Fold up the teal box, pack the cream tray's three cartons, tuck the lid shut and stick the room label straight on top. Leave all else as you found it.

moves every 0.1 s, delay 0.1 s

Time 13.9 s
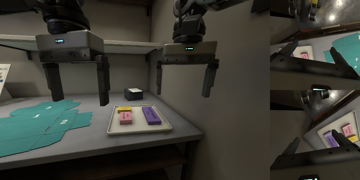C513 R531521308500600500402500521110e562479244 L468521294500600500402500521110e406491268 E513513

hold
E491511
E471535
E446566
E429587
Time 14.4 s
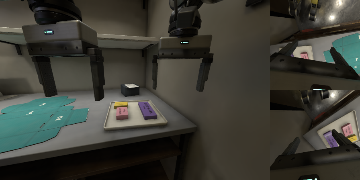C517 R526519310500600500401500515110e561477248 L464519291500600500401500515110e403489262 E509517

E429587
E447565
hold
hold
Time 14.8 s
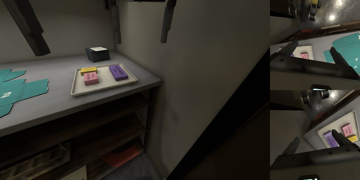C536 R502510314500600500401500488110e552468264 L447510280500600500401500488110e396480235 E493536

hold
hold
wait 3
B500500502
B500500507
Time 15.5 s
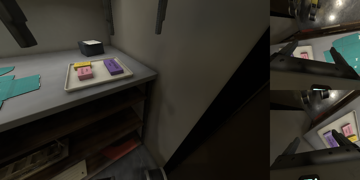C538 R499509315500600500401500486110e551467265 L445509279500600500401500486110e396479233 E492538

B500500513
B500500519
B500500526
B500500532
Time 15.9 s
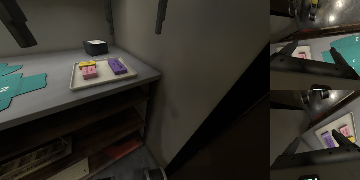C538 R499509315500600500401500486110e551467265 L445509279500600500401500486110e396479234 E492538

R499500500 B500500538
B500500543
L499500499 B500500549
B500500554
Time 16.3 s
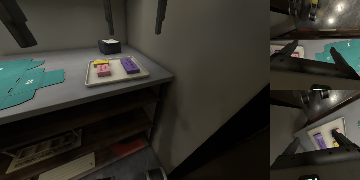C538 R499509315500600500401500486110e551467265 L445509279500600500401500486110e396479235 E492538

B500500559
B500500564
B500500568
B500500572
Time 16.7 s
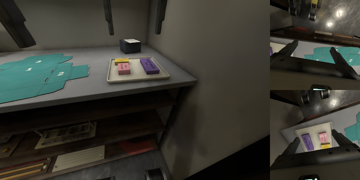C538 R499509315500600500401500486110e552467264 L445509279500600500401500486110e396480236 E492538

R499500500 B500500575
B500500578
B500500580
B500500583
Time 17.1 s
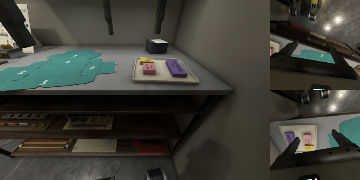C538 R499509315500600500401500486110e552467264 L445509279500600500401500486110e396480236 E492538

B500500585
B500500586
B500500586
B500500587
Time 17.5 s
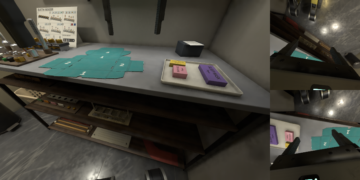C538 R499509315500600500401500486110e552467264 L445509279500600500401500486110e396480236 E492538

B500500587
B500500586
B500500585
B500500583
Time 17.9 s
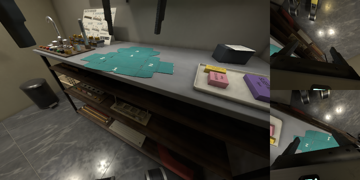C538 R499509315500600500401500486110e552467264 L445509279500600500401500486110e396480236 E492538

B500500581
B500500579
B500500577
B500500573
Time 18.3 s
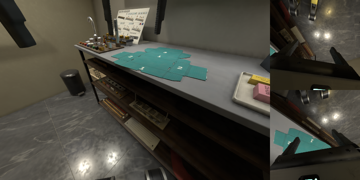C538 R499509315500600500401500486110e552467264 L445509279500600500401500486110e396480236 E492538

B500500569
B500500565
B500500560
R501500500 B500500556
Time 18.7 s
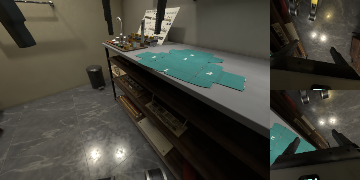C538 R499509315500600500401500486110e551467265 L445509279500600500401500486110e396480235 E492538

B500500551
B500500545
B500500539
B500500534
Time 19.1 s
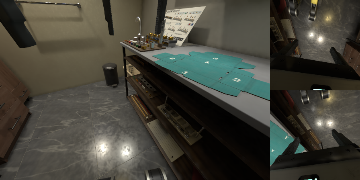C538 R499509315500600500401500486110e551467265 L445509279500600500401500486110e396480234 E492538

B500500528
L501500501 B500500522
R501500500 B500500516
B500500509
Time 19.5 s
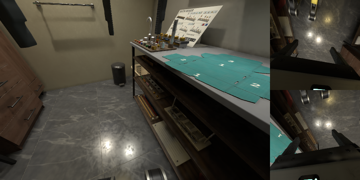C538 R499509315500600500401500486110e551467265 L445509279500600500401500486110e396480234 E492538

B501500503
B508500500
B520500500
B533500500
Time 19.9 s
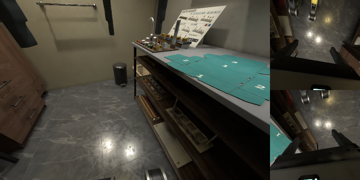C538 R499509315500600500401500486110e551467265 L446509279500600500401500486110e396480232 E492538

B544500500
B553500500
B560500501
B564500501
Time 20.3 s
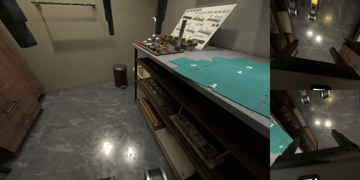C538 R499509315500600500401500486110e551467262 L446509279500600500401500486110e396480230 E492538

B566500501
B565500500
B561500500
B555500500
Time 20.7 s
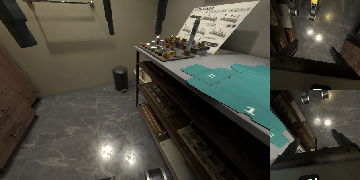C538 R499509315500600500401500486110e551467262 L445509279500600500401500486110e396479230 E492538

B547500501
B537500501
B526500500
B513500500
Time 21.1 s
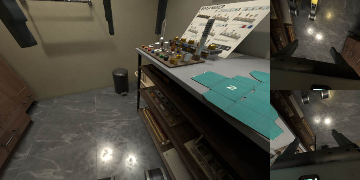C538 R499509315500600500401500486110e551467264 L445509279500600500401500486110e396479232 E492538

B503500498
B499500492
B500500484
B502500476
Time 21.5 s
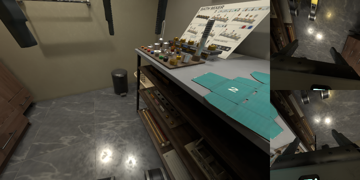C538 R499509315500600500401500486110e550467266 L446509279500600500401500486110e396480233 E492538

R501500500 B503500468
B503500460
B503500453
B503500446
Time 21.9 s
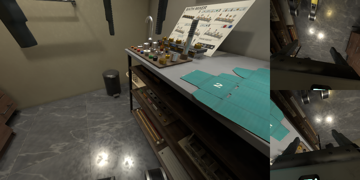C538 R499509315500600500401500486110e550467266 L446509279500600500401500486110e395479231 E492538

L501500501 B503500440
B503500435
R501500500 B504500430
B504500426
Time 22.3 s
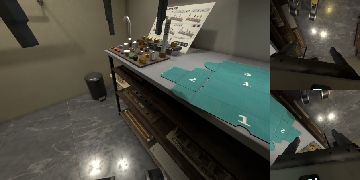C538 R499509315500600500401500486110e550467267 L446509279500600500401500486110e396479230 E492538

B504499422
B504499419
B505500417
B505500416
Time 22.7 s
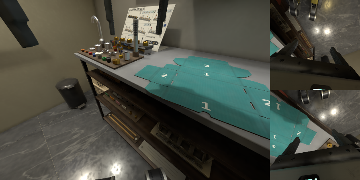C538 R500509315500600500401500486110e549467267 L446509279500600500401500486110e395479230 E492538

B505500416
B504499416
B504500417
B504500418
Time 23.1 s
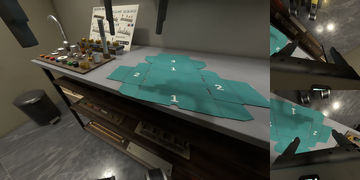C538 R500509315500600500401500486110e550467267 L446509279500600500401500486110e395479230 E492538

B504500421
B504499425
B504500429
B504500434
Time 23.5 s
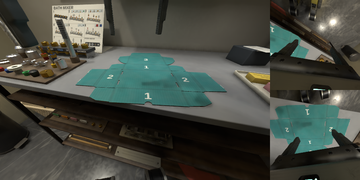C538 R500509315500600500401500486110e550467267 L446509279500600500401500486110e396479230 E492538

B504500439
B503500445
B502500451
B502500459
